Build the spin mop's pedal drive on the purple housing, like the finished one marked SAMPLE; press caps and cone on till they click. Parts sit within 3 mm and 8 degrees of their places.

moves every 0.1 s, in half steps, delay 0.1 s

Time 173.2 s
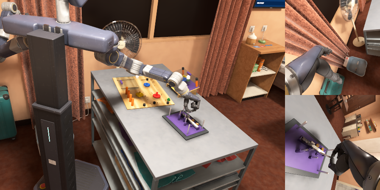C531 R598700543518589459590501543000t518537606i519553608m506545564r490543557l478542552e506663596 L321650664500600500472500404096t515512623i521394624m504394625r487393622l472396602e303654587

R501502502483470490500
R503502500485470489500e481532484
R503502500483470487500
R503502500485470486500
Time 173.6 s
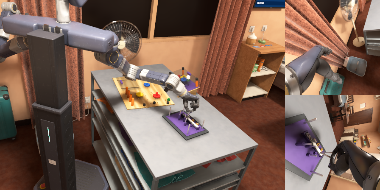C531 R599700544535581453579502562000t518537606i519553608m506545564r490543557l478542552e502670592 L321650664500600500472500404096t515512623i521394624m504394625r487393622l472396602e303654587

R502504499485468486500
R502504499487470485500
R502504499488470484500e480532470
R503506498488470484500
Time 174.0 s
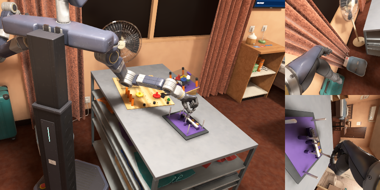C531 R601700544557569456560502580000t518537606i519553608m506545564r490543557l478542552e497678585 L321650664500600500472500404096t515512623i521394624m504394625r487393622l472396602e303654587

R503506498488470484500
R502508499490468483500
R502508496491468482500
R502506496493470480500
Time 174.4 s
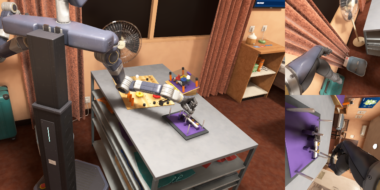C531 R602701545572559464543503590000t518537606i519553608m506545564r490543557l478542552e494685577 L321650664500600500472500404096t515512623i521394624m504394625r487393622l472396602e303654587

R503506498493470480500
R505508496495470479500e505510474
R505516496496468481500e512506476
R505526496496472481500e514504475
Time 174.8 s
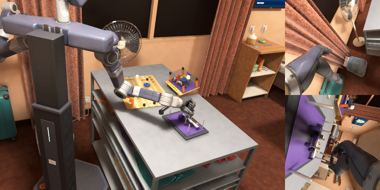C531 R603702545587546480522502598000t518537606i519553608m506545564r490543557l478542552e495688570 L321650664500600500472500404096t515512623i521394624m504394625r487393622l472396602e303654587

R502536496498482487500
R500540497500490493500
R499528498
hold
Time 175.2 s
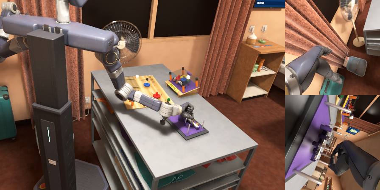C531 R604710545592538490510502600000t518537606i519553608m506545564r490543557l478542552e495688567 L321650664500600500472500404096t515512623i521394624m504394625r487393622l472396602e303654587

hold
hold
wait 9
R502502499
R502506499
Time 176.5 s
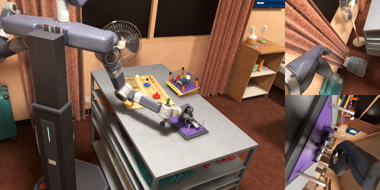C531 R604710545592538490510503599000t518537606i519553608m506545564r490543557l478542552e495688567 L321650664500600500472500404096t515512623i521394624m504394625r487393622l472396602e303654587

R502506499
R500506497
R500506497
R500508497
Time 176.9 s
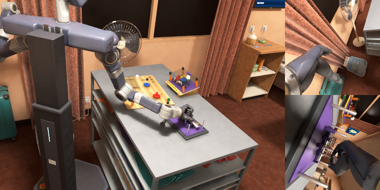C531 R604711545592538490510502600000t518537606i519553608m506545564r490543557l478542552e495688567 L321650664500600500472500404096t515512623i521394624m504394625r487393622l472396602e303654587

hold
hold
hold
hold
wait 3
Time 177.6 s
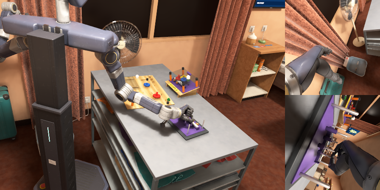C531 R604712545592538490510502599000t518537606i519553608m506545564r490543557l478542552e495688567 L321650664500600500472500404096t515512623i521394624m504394625r487393622l472396602e303654587

R499504498
R499510498
R499508498
hold
R499500498
